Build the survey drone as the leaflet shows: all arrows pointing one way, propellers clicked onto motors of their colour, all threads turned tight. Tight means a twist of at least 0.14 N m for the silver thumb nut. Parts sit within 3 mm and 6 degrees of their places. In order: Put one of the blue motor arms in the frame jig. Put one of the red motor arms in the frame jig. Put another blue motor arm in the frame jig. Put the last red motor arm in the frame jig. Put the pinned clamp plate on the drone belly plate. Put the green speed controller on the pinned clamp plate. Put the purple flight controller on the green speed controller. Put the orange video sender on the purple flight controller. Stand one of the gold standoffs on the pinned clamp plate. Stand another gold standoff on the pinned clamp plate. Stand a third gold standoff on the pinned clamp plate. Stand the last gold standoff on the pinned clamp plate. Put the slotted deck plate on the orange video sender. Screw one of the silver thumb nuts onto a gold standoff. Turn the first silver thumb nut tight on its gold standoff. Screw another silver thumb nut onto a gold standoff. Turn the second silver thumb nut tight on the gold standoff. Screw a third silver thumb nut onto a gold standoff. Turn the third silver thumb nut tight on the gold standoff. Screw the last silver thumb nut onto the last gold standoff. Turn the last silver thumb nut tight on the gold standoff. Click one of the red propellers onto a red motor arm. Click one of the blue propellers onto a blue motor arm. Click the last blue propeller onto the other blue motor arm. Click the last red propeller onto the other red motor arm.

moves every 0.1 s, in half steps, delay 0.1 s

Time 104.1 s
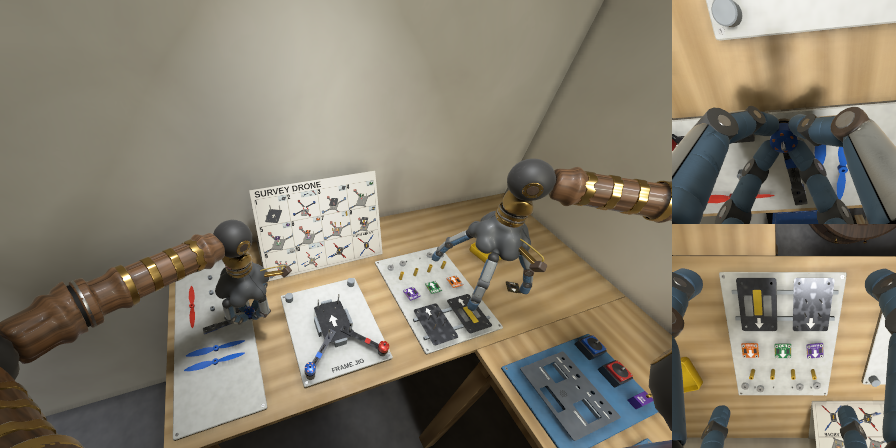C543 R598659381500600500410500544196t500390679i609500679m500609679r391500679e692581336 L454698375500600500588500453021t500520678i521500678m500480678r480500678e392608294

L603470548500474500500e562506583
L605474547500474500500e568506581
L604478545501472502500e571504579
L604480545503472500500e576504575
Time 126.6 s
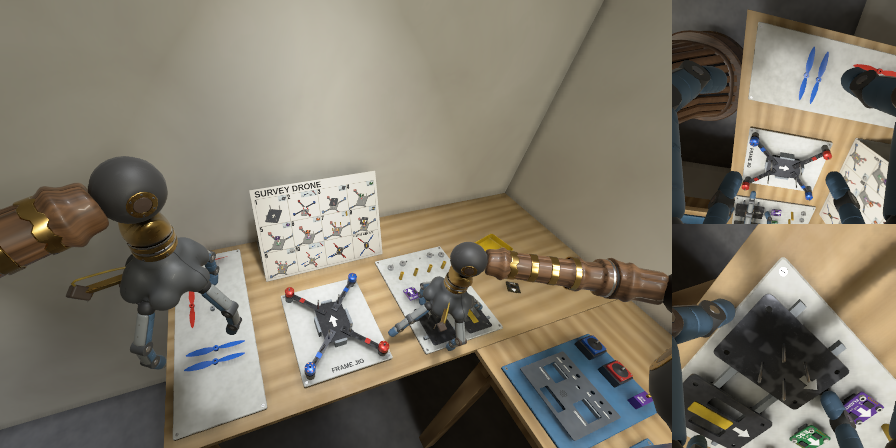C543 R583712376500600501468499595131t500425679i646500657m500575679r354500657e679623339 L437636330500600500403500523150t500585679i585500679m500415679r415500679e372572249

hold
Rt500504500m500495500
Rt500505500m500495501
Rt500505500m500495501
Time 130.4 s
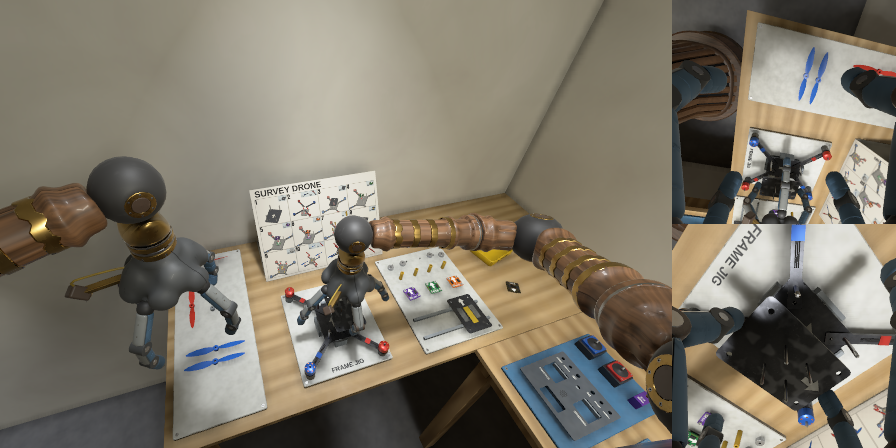C543 R514693372501600500467500595116t500435679i621500674m500570679r379500674e618624377 L437636330500600500403500523150t500585679i585500679m500415679r415500679e372571249

hold
hold
hold
hold
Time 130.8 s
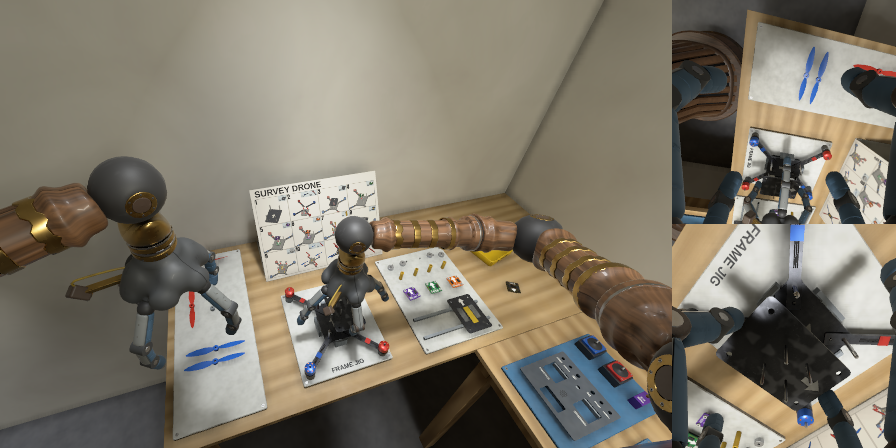C543 R514693372500600501467500595116t500435679i621500674m500570679r379500674e618624377 L437636330500600500403500523150t500585679i585500679m500415679r415500679e372571249

hold
R503498500
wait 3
R489502498
R477504500
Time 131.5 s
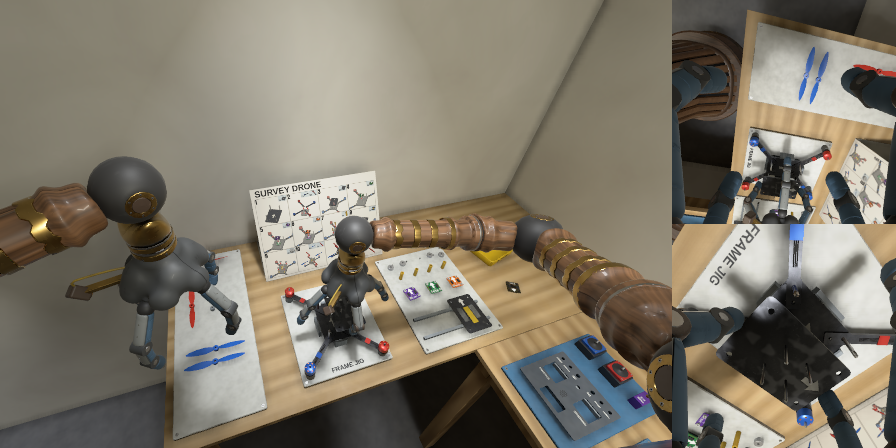C543 R513693372500600501467500595116t500435679i621500674m500570679r379500674e617625377 L437636330500600500403500523150t500585679i585500679m500415679r415500679e372571249

R473504498
R476504498503498500500
R486504498
R499504498
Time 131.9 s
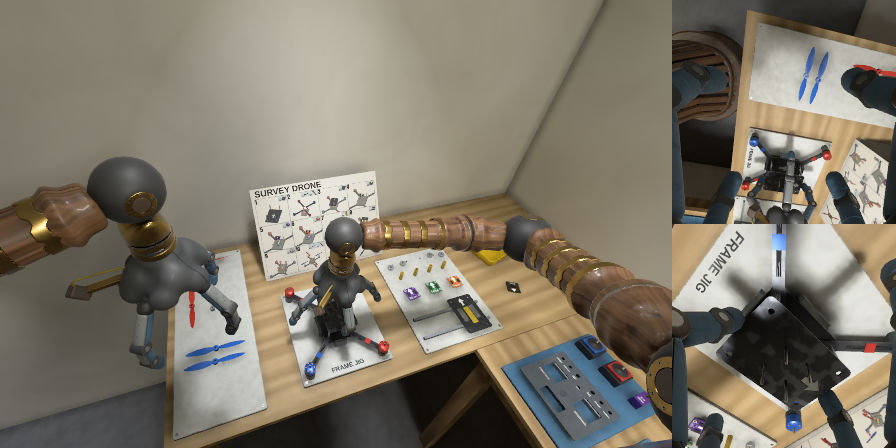C543 R507694372501600502466499594116t500435679i621500674m500570679r379500674e611625377 L437636330500600500403500523150t500585679i585500679m500415679r415500679e372571249

R503504498
R504504499
R503508500
R502514499e497500500
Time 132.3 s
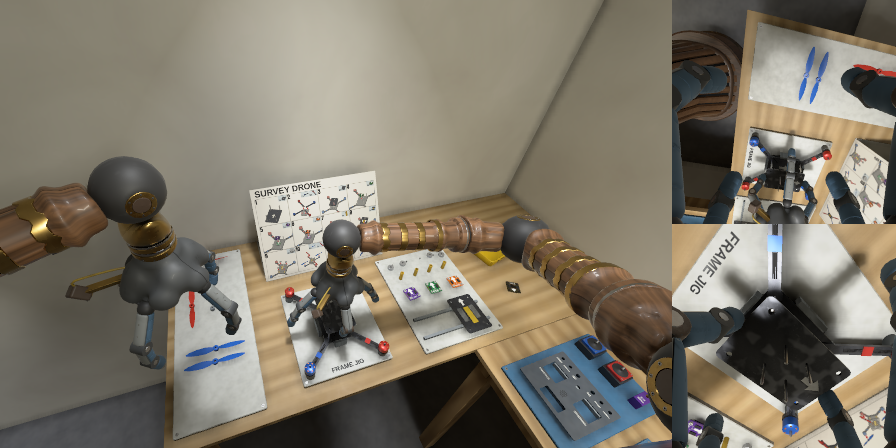C543 R507695372500600502466499594116t500435679i621500674m500570679r379500674e611626377 L437636330500600500403500523150t500585679i585500679m500415679r415500679e372571249

R502520499
R502524499
R503528498
R504528499
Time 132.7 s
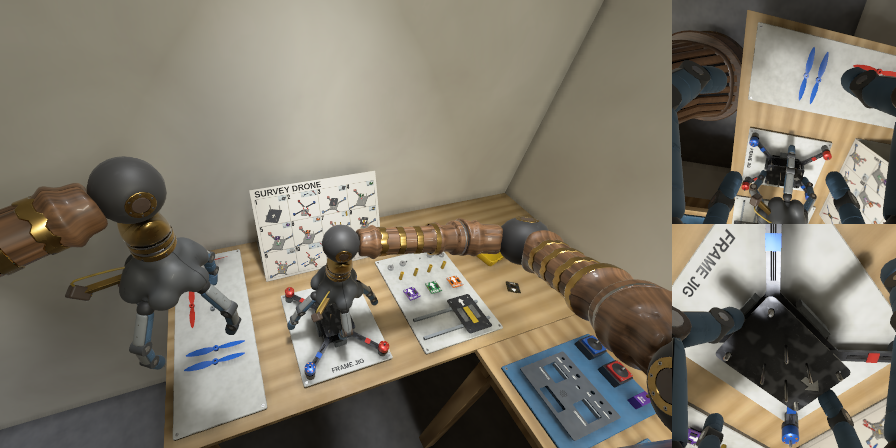C543 R507700372500600502466499594116t500435679i621500674m500570679r379500674e611628376 L437636330500600500403500523150t500585679i585500679m500415679r415500679e372571249

R504520499
R503512498
hold
R502500499
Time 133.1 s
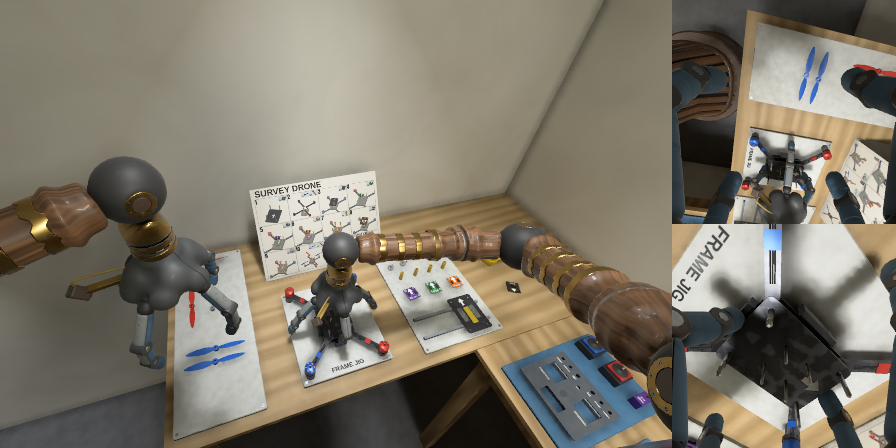C543 R507705372500600502466499594116t500435679i621500674m500570679r379500674e611630375 L437636330500600500403500523150t500585679i585500679m500415679r415500679e372571249

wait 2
Rt500504500m500495500
Rt500501500m500498500
Rt500499500m500501500
Rt500499500m500501500
Rt500498500m500502500
Rt500497500m500502500
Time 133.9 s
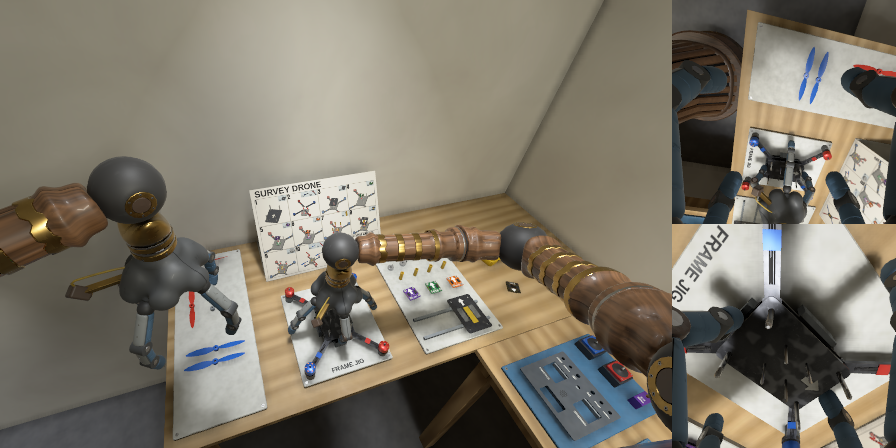C543 R507705372500600502466499594119t500434679i621500674m500572679r379500674e611630375 L437636330500600500403500523150t500585679i585500679m500415679r415500679e372571249

Rt500492500i504500498m500506500r496500498
Rt500486500i514500492m500511500r486500491
Ri518500488m500508500r484500490
Rt500493500i516500489m500504500r484500489
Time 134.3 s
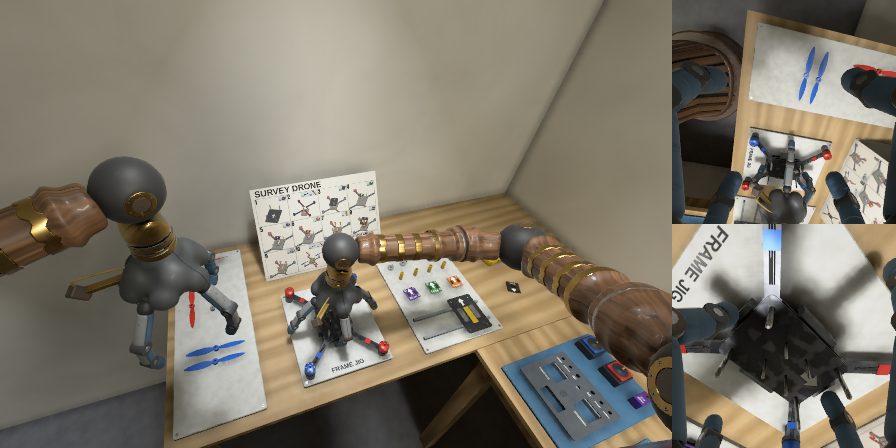C543 R507705372500600502466499594137t500423679i629500670m500579679r371500670e611630375 L437636330500600500403500523150t500585679i585500679m500415679r415500679e372571249

R504496499t500504500i514500489m500497500r486500489
R508484501t500511500m500490500
R519472506t500512500i505500496m500488500
R546468518t500509500m500488500e540478503
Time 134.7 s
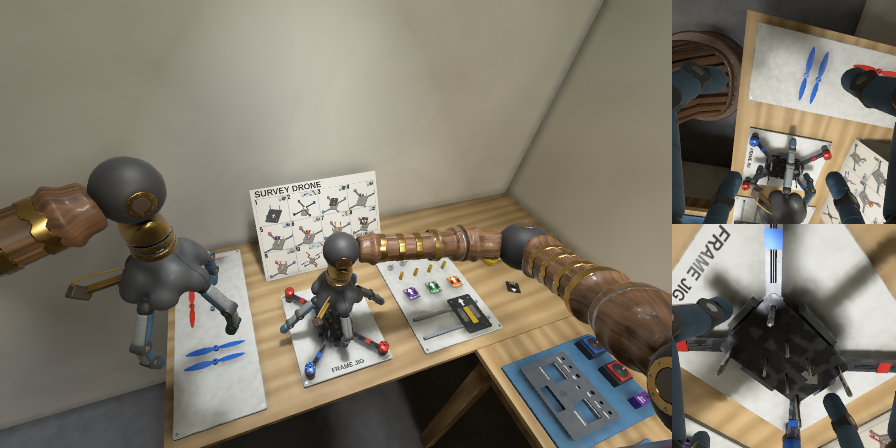C543 R508702373500600502466498594130t500427679i645500658m500576679r356500658e613628375 L437636330500600500403500523150t500585679i585500679m500415679r415500679e372571249

R573472531t500509500m500488500e568476497
R594480539t500511500m500488500e588480487
R608490544497502500500t500512500m500488500e597482480
R612496546t500512500m500488500e597484473
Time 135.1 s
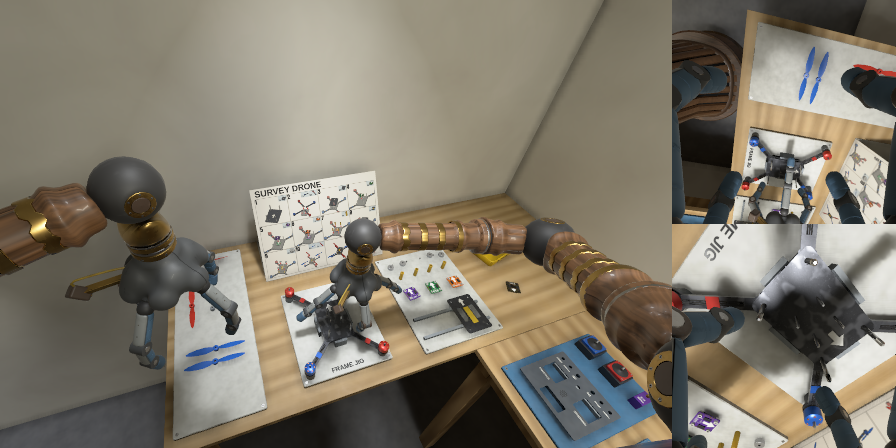C543 R525697380500600502466498594103t500439679i646500657m500562679r354500657e633624373 L437636330500600500403500523150t500585679i585500679m500415679r415500679e372571249

R612498546t500513500m500488500e592482469
R609502546t500513500m500488500e586480465
R610506547t500513500m500488500e581480462
R610506547t500506500m500487500e576480461
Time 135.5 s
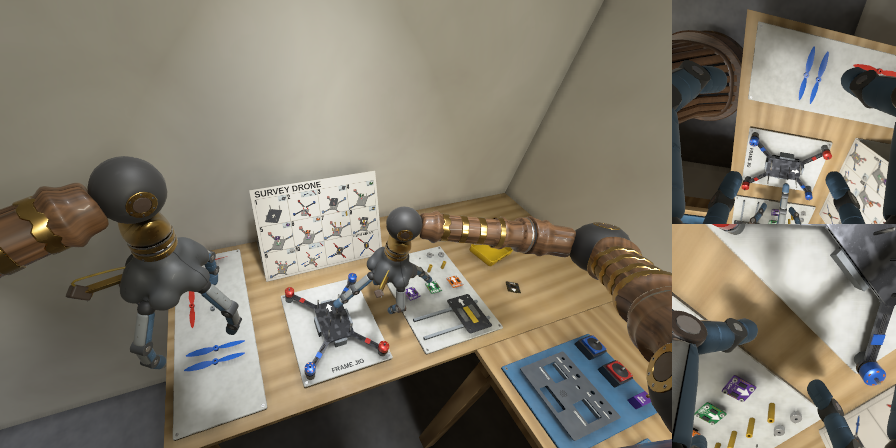C543 R549698391500600501467499594073t500455679i646500658m500548679r354500657e653620364 L437636330500600500403500523150t500585679i585500679m500415679r415500679e372571249

R611506545t500506500m500494500e570480460
R609508546t500504500m500494500
R606508545t500505498m500496498r501500501
R593508538t500510496i497500503m500487495r503500503
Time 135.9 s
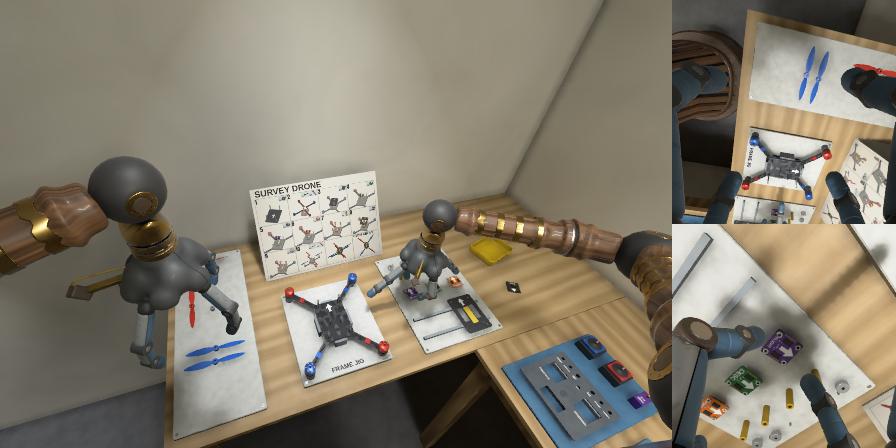C543 R574700401500600501467499594056t500463679i646500658m500538679r354500657e669616354 L437636330500600500403500523150t500585679i585500679m500415679r415500679e372571249

R574506529t500501500i499500500m500499500r499500500e530486477
R550504520t500498501i500500499
R530502513t500495502i502500498
R514500505
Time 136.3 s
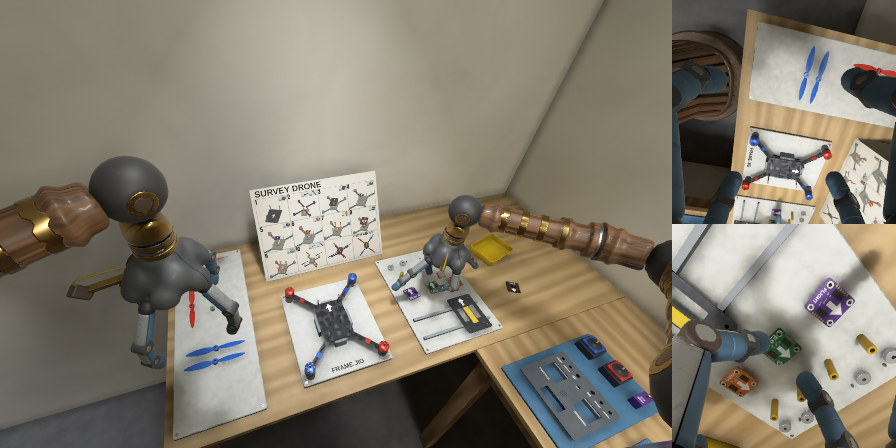C543 R588701408500600500467500594050t500465678i644500658m500535678r354500657e674614349 L437636330500600500403500523150t500585679i585500679m500415679r415500679e372571249

hold
hold
hold
hold
hold
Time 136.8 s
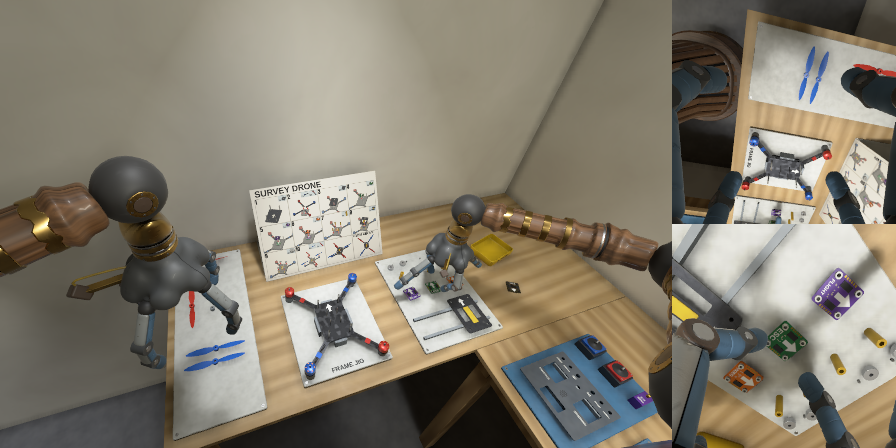C543 R589701408500600501467499594053t500464679i646500657m500536679r353500657e674614349 L437636330500600500403500523150t500585679i585500679m500415679r415500679e372571249

R498498497
hold
R498498497
hold
hold
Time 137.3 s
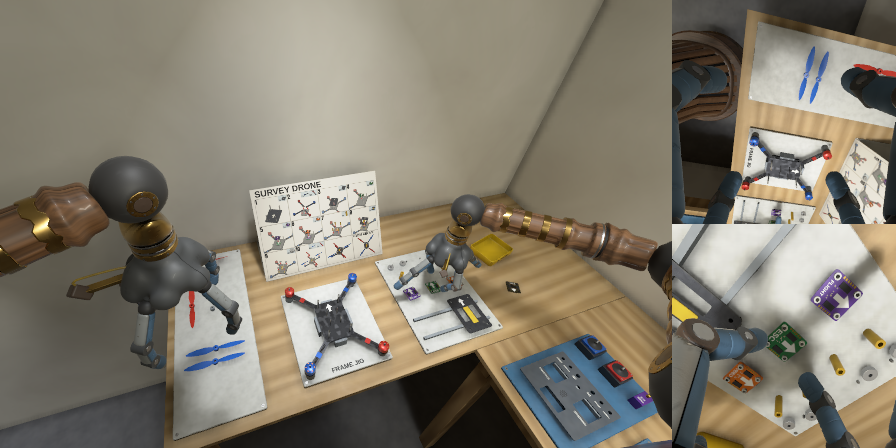C543 R589701408500600501467499594053t500464679i646500657m500536679r353500657e674614349 L437636330500600500403500523150t500585679i585500679m500415679r415500679e372571249

R500514497
R500530497
R500540497
R500540500
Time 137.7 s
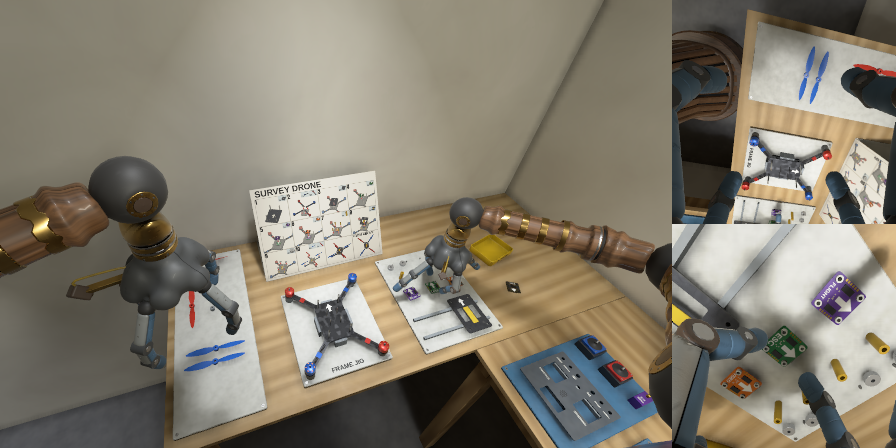C543 R589706408500600501467500594053t500464679i646500657m500536679r353500657e673617349 L437636330500600500403500523150t500585679i585500679m500415679r415500679e372571249

R499532498
R500520497500500500500e492504506
Re495498506
R502502499t500502500m500498500
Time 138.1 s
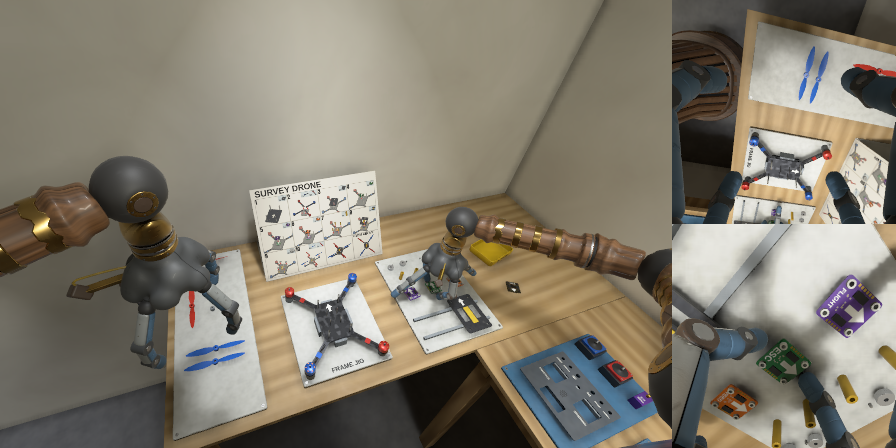C543 R589712408500600500467500595053t500464678i646500657m500536679r354500657e672619349 L437636330500600500403500523150t500585679i585500679m500415679r415500679e372571249

Rt500504500m500496500
L502498499
Rt500504500m500496500
Rt500504500m500496500
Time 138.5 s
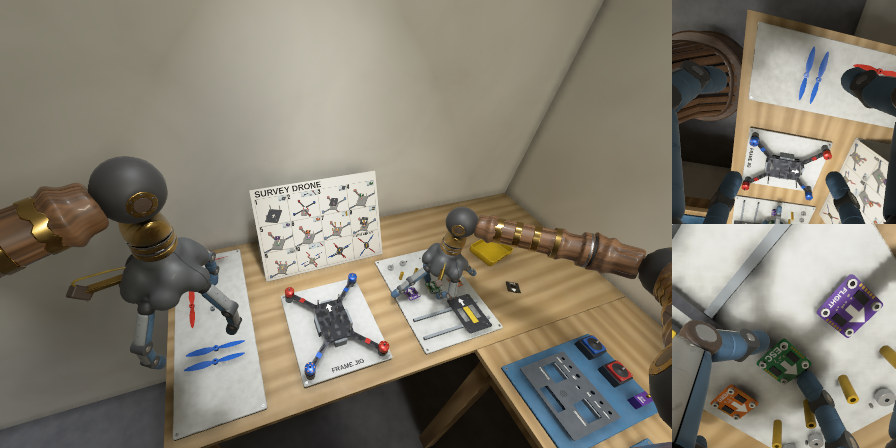C543 R589712408500600500467500595046t500468678i646500657m500533678r354500657e672619349 L437636330500600500403500523150t500585679i585500679m500415679r415500679e372571249

Rm500496500
Rt500504500m500496500
Rt500504500m500496500
Rt500501499i499500501m500497498r501500501
Rt500503498i493500506m500493497r505500504
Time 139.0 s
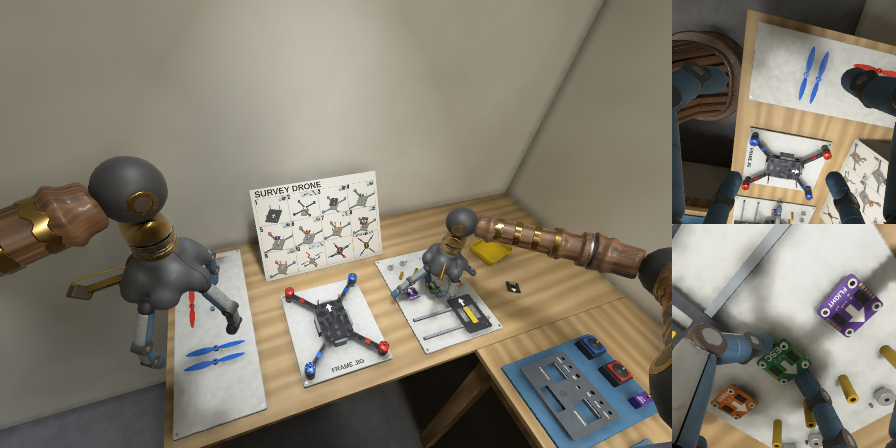C543 R589712408500600500467500595039t500471679i646500657m500530679r354500657e672619349 L437636330500600500403500523150t500585679i585500679m500415679r415500679e372571249

R500502497r508500507
R500494497t500505499i492500506r508500506
R500486497i492500506r508500506
R502480499t500505498i492500506r508500506
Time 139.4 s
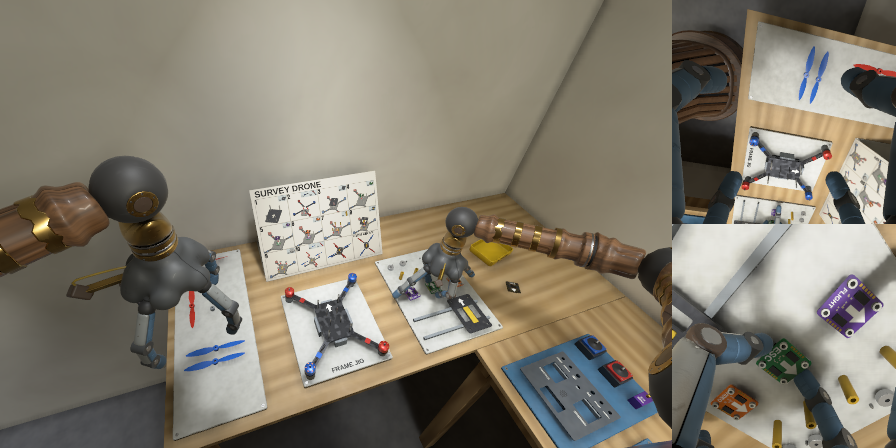C543 R589711408500600500467500595038t500471679i638500664m500529678r362500664e673619349 L437636330500600500403500523150t500585679i585500679m500415679r415500679e372571249

R502482499i492500505r508500505
R500488497i492500505r508500505
Ri492500505m500493497r507500504
Ri492500505r508500504
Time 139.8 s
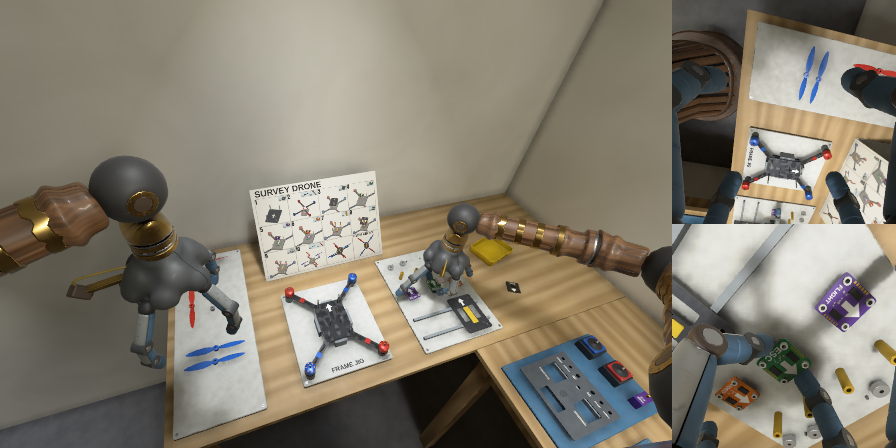C543 R589708408500600500467500595038t500472678i629500670m500529678r371500670e673618349 L437636330500600500403500523150t500585679i585500679m500415679r415500679e372571249

hold
R499496498
R495484496
R484466492
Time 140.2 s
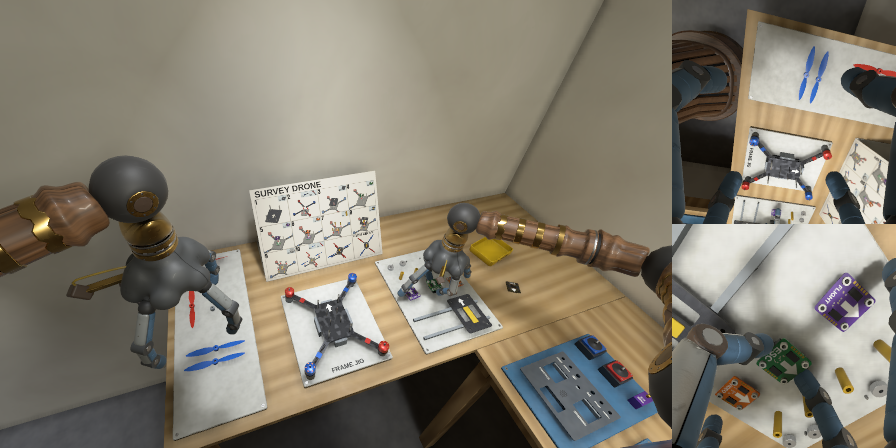C543 R589708408500600500467500595038t500472678i622500674m500529678r378500673e673617349 L437636330500600500403500523150t500585679i585500679m500415679r415500679e372571249

R460450483
R434442472e470482537
R411448461e456486548
R398458457e439498553
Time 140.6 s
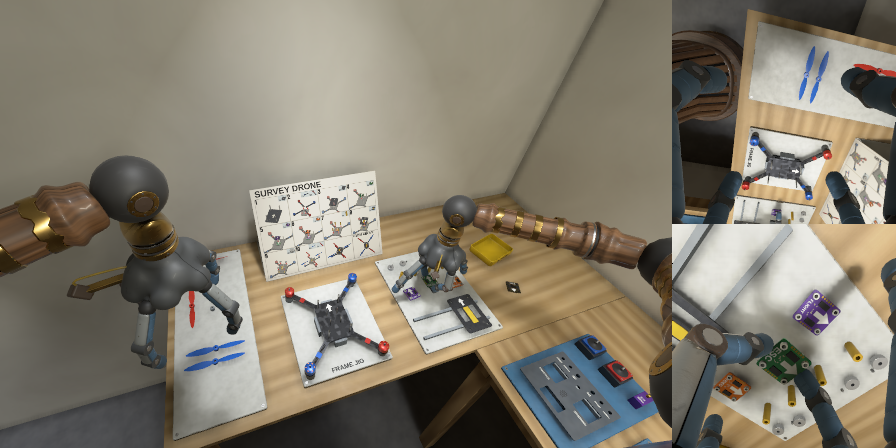C543 R578697403500600501467499595038t500472678i622500674m500529678r378500673e668614356 L437636330500600500403500523150t500585679i585500679m500415679r415500679e372571249

R392468456498498501500e429506553
R392476456e424508552
R393484453e415512551
R391488454e409514548
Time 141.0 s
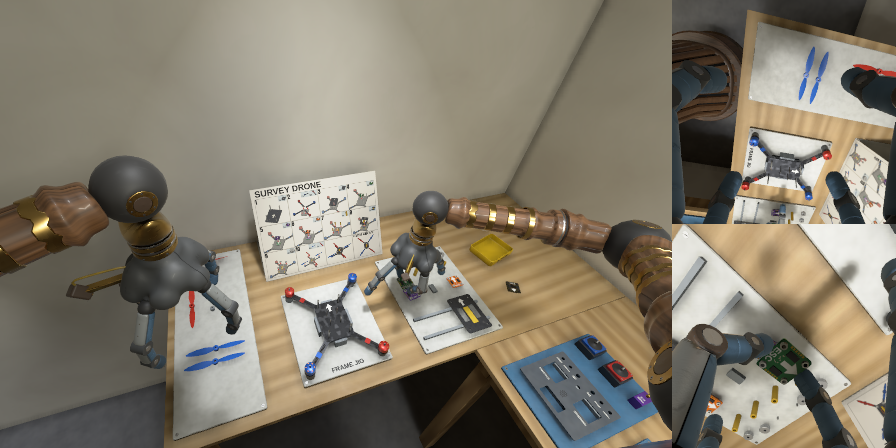C543 R554691394500600500467500594038t500472678i622500674m500529678r378500673e652615367 L437636330500600500403500523150t500585679i585500679m500415679r415500679e372571249

R391490454e402516543
R391494454e399516538
R392500456e398514534
R395504456e398516527
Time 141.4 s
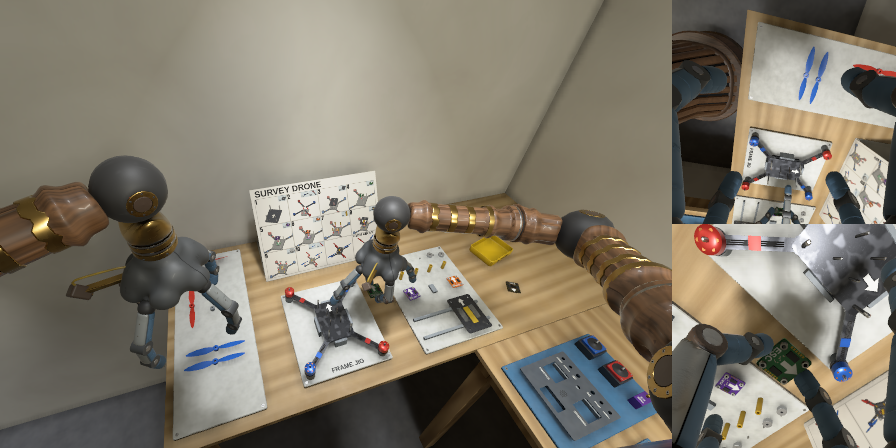C543 R529689384500600500467500594038t500472678i622500674m500529678r378500673e630618376 L437636330500600500403500523150t500585679i585500679m500415679r415500679e372571249

R410510460e409516518
R429514468e427514509
R454514479
R478512487
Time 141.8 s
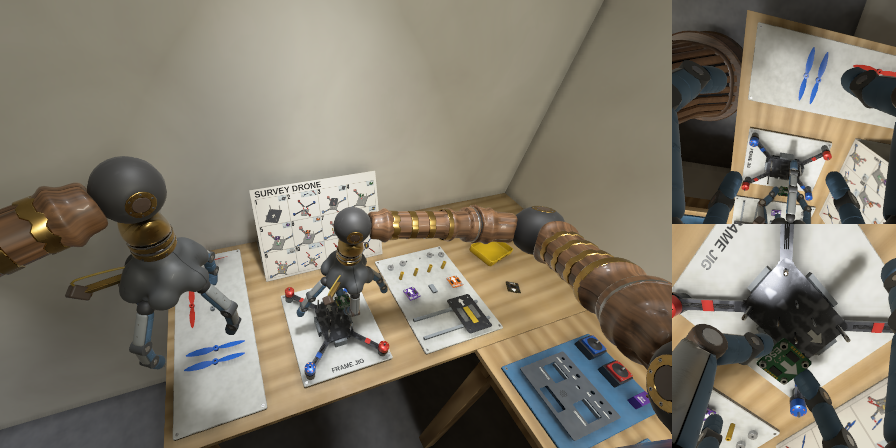C543 R510692376501600500467500594038t500472678i622500674m500529678r378500674e613621379 L437636330500600500403500523150t500585679i585500679m500415679r415500679e372571249

R494508495
R502502499498500501500
hold
hold
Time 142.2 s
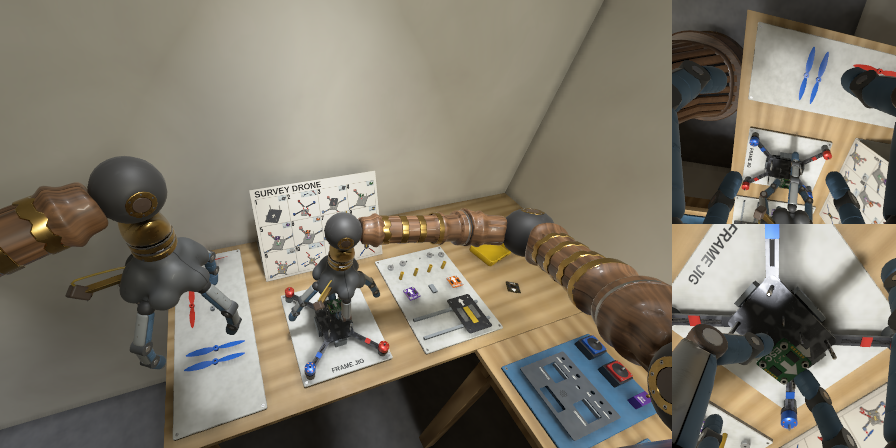C543 R508694375500600499467501594038t500472678i622500674m500529678r378500674e612622378 L437636330500600500403500523150t500585679i585500679m500415679r415500679e372571249

hold
hold
R503498500
R504498502
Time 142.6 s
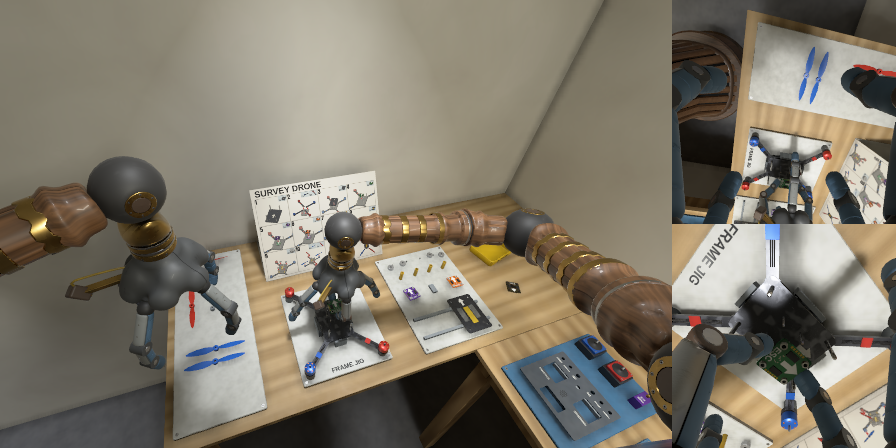C543 R508694375500600499467501594038t500472678i622500674m500529678r378500674e612622378 L437636330500600500403500523150t500585679i585500679m500415679r415500679e372571249

hold
R504498499
hold
hold
R498506491
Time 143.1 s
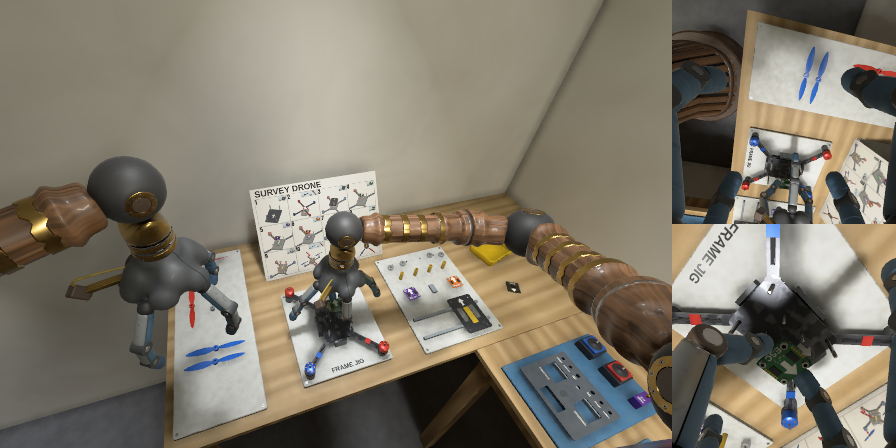C543 R508694376500600499467501594038t500472678i622500674m500529678r378500674e613622378 L437636330500600500403500523150t500585679i585500679m500415679r415500679e372571249

R495514484
R495514484503500500500
R499508488
R501506494
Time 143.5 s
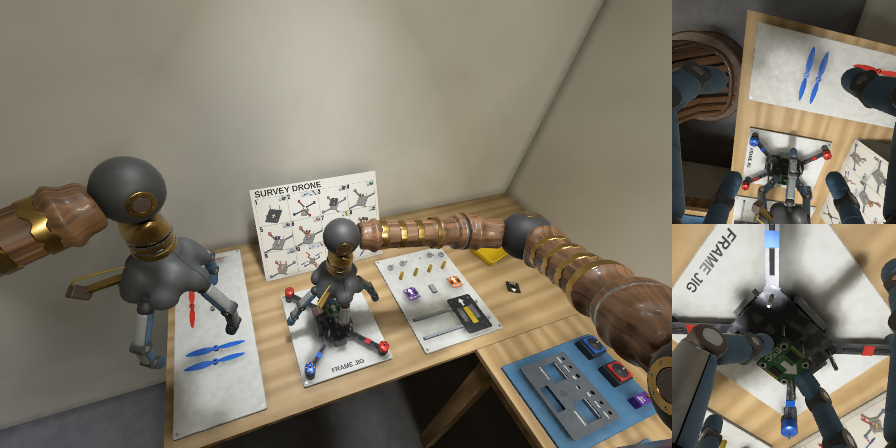C543 R507696373500600500467500594038t500472678i622500674m500529678r378500674e611624378 L437636330500600500403500523150t500585679i585500679m500415679r415500679e372571249

R502506499
R502506499
R503506498
R503510498
